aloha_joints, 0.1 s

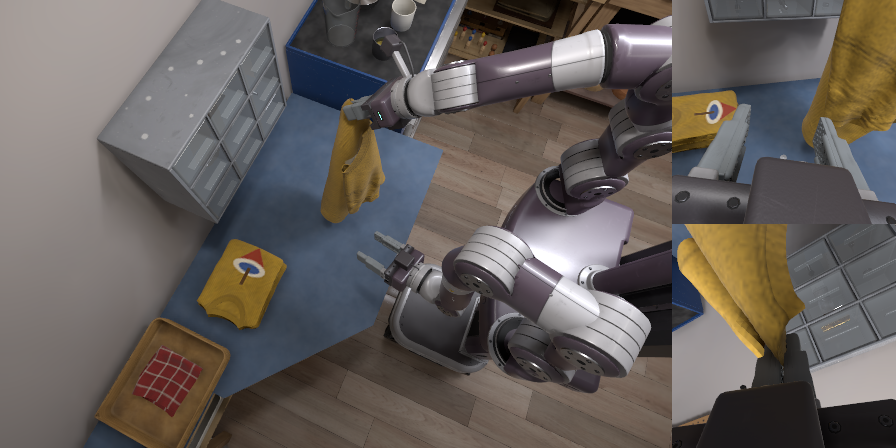R joints -22 4 12 96 -37 30 -113, 551 -62 1344, 72 -3 -69, 23 95 20, 6. L joints -14 7 76 110 1 -88 -8, 420 101 1080, 94 -22 -26, -27 -95 -15, 60. Torso joints 844. Base. Camera 396 359 1957, 14 -30 -94, -91 -42 0
[-0.253, 0.117, 1.325, 1.923, 0.019, -1.529, -0.147, 0.64, -0.385, 0.078, 0.206, 1.671, -0.652, 0.515, -1.974, 0.07, 0.844, 0.000, 0.000, 0.000]

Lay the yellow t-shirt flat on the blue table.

[-0.211, 0.099, 1.313, 1.941, -0.040, -1.519, -0.151, 0.64, -0.386, 0.077, 0.201, 1.662, -0.638, 0.528, -1.990, 0.06, 0.840, 0.000, 0.000, 0.000]
